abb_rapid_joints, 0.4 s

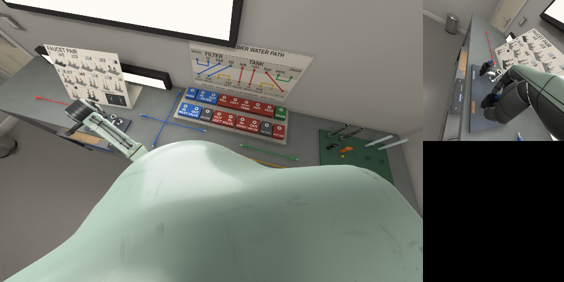R joints -35 31 91 -7 -84 8, 639 388 989, 2 0 -100, 91 42 1, 24, tips 19 26 149, 20 87 150, 8 52 89, -13 48 80. Torso joints 684. Base. Camera 86 -20 1641, 38 -14 -91, -34 -94 0
MoveAbsJ [-35.2,31.1,90.6,-6.6,-84.5,8.4], vmax, fine, tool0;
g_MoveTo 23.9;
Set_thumb [19.2,26.3,149.1];
Set_index [19.6,86.5,150.1];
Set_middle [8.1,52.1,88.8];
Set_ring [-13.4,48.4,79.6];
Set_torso [684.3];
Set_base [0.0,0.0,0.0];

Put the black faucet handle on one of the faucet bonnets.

MoveAbsJ [-35.2,31.4,90.9,-6.6,-85.0,8.3], vmax, fine, tool0;
g_MoveTo 25.7;
Set_thumb [19.2,24.7,149.1];
Set_index [19.6,87.3,150.1];
Set_middle [8.1,52.6,89.6];
Set_ring [-13.5,48.7,78.9];
Set_base [-0.1,0.0,0.0];
